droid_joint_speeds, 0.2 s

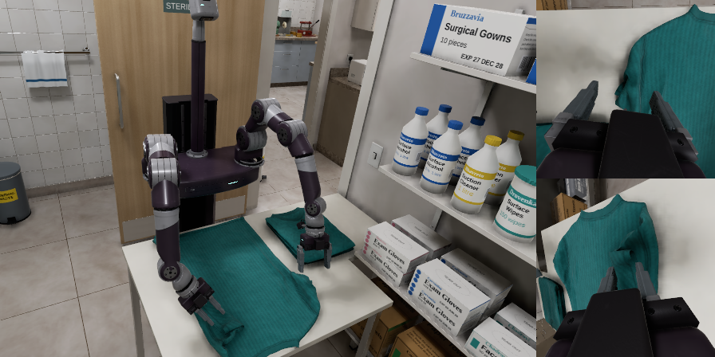R joints 13 67 9 85 88 36 -98, 561 -171 869, 36 52 -77, 17 -85 -50, 36. L joints 7 29 58 61 27 14 -45, 542 222 910, 33 -7 -94, -22 -98 0, 94. Torso joints 799. Base. Camera 1285 -513 1815, -73 48 -48, 50 86 10

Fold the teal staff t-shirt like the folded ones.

[-0.15, -0.02, -0.04, 0.00, -0.12, -0.32, 0.15, 0.62, 0.00, 0.00, 0.00, 0.00, 0.00, 0.00, 0.00, 0.00, 0.000, 0.000, 0.000, 0.00]
